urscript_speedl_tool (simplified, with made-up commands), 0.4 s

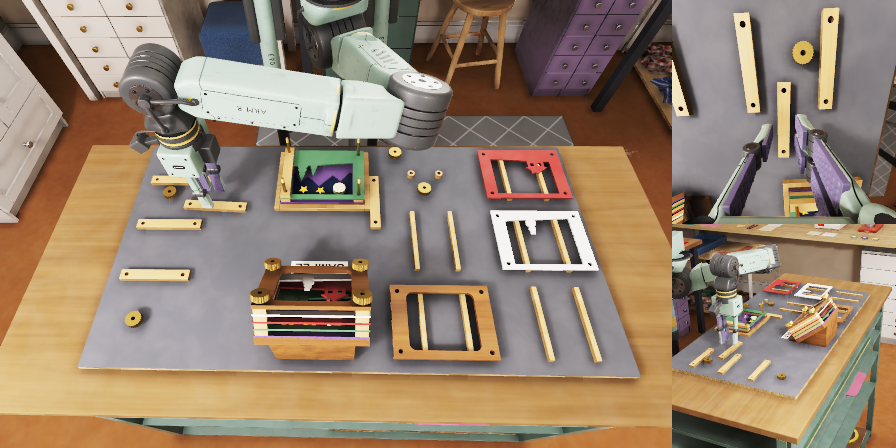R -244 586 436, 0 100 1, 7 -1 100, 28. Base. Camera 1508, -2 85 53, 100 2 0

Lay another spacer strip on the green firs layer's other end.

speedl(in_tool([0.000, 0.000, 0.013, 0.00, 0.00, 0.00]), a=5)
rq_move(196)
set_base([0.000, 0.000, 0.000])
